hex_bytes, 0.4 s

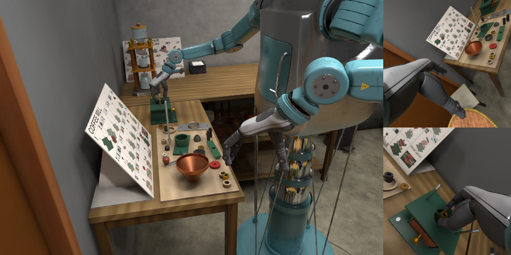R -186 489 1283, 0 100 -1, -94 0 -34, 12, tips 15 27 124, 15 65 125, 6 45 63. L 123 347 498, 0 100 0, 93 0 -36, 96, tips 15 12 123, 21 -106 124, 4 -106 125. Base. Camera 588, -2 46 89, 100 5 0

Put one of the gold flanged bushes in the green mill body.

8057FF797800800800D708008008008018158008007F985C800800800800800800000800800800800800800800800800800800800
